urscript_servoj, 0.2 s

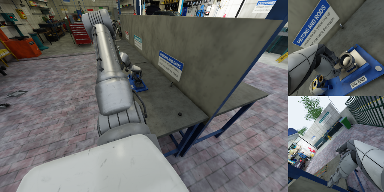R joints 82 45 -26 115 -127 79 -49, 582 37 498, 32 92 -22, 93 -35 -11, 104, tips 9 -10 133, 25 112 135, 7 113 135, -11 113 131. L joints 9 122 -87 89 53 33 46, 273 851 70, 0 17 -99, -100 -3 0, 17, tips 16 -33 134, 26 -66 136, 6 -65 135, -11 -47 60. Torso joints 627. Base. Head 71 40. Camera 81 83 535, 24 72 -65, 95 -32 0
servoj([1.4300, 0.7891, -0.4490, 2.0024, -2.2160, 1.3721, -0.8507]) # right
rq_move(0) # right
set_thumb([0.009, -0.010, 0.133]) # right
set_index([0.025, 0.112, 0.135]) # right
set_middle([0.007, 0.113, 0.135]) # right
set_ring([-0.011, 0.113, 0.131]) # right
servoj([0.1535, 2.1357, -1.5254, 1.5526, 0.9288, 0.5733, 0.8017]) # left
rq_move(214) # left
set_thumb([0.016, -0.033, 0.134]) # left
set_index([0.026, -0.066, 0.136]) # left
set_middle([0.006, -0.065, 0.135]) # left
set_ring([-0.011, -0.047, 0.060]) # left
set_torso([0.627])
set_base([0.000, 0.000, 0.0000])
set_head([1.2437, 0.7057])

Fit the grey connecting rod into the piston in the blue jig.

servoj([0.1292, 2.1093, -1.5144, 1.5077, 0.8934, 0.6098, 0.8562]) # left
rq_move(250) # left
set_thumb([0.014, -0.054, 0.127]) # left
set_index([0.024, -0.054, 0.132]) # left
set_middle([0.006, -0.056, 0.131]) # left
set_head([1.2424, 0.7057])
